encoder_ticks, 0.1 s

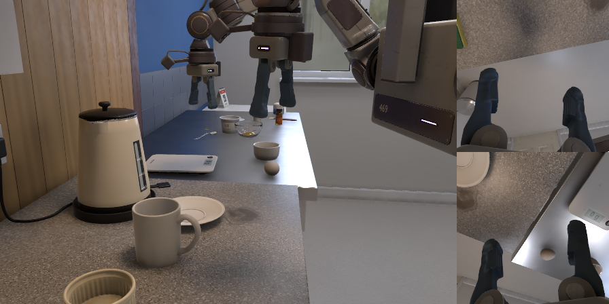R joints 147 4 -1 86 7 -60 140, 457 -257 223, 0 0 -100, 52 -85 0, 72. L joints 152 22 49 103 62 -53 125, 366 150 274, 1 -6 -100, -63 -77 4, 72. Torso joints 547. Base. Camera 479 675 348, -9 -96 -26, -100 9 0
3717,2097,2041,3027,2122,1361,3639,72,3777,2298,2607,3215,2751,1450,3473,72,547,0,0,2048

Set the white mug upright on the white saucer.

3717,2098,2043,3027,2122,1362,3640,72,3777,2296,2605,3213,2752,1449,3470,72,547,-16,-42,2094
